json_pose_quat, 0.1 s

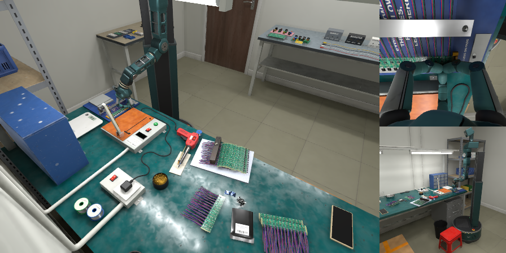R 244 -261 768, -4 4 -100, -23 97 4, 2, tips 0 -9 137, 8 4 137, -8 5 136. Base. Camera 1396 -67 1560, -74 14 -66, 19 98 0
{"arm": {"position": [0.244, -0.261, 0.768], "rotation": [0.016, 0.114, -0.993, -0.020], "gripper": 0.002, "thumb": [0.000, -0.009, 0.137], "index": [0.008, 0.004, 0.137], "middle": [-0.008, 0.005, 0.136]}, "base": [0.000, 0.000, 0.000]}

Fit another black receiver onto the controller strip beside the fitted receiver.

{"arm": {"position": [0.244, -0.261, 0.766], "gripper": 0.000, "thumb": [0.000, -0.008, 0.136], "index": [0.005, 0.003, 0.135], "middle": [-0.007, 0.004, 0.135]}}
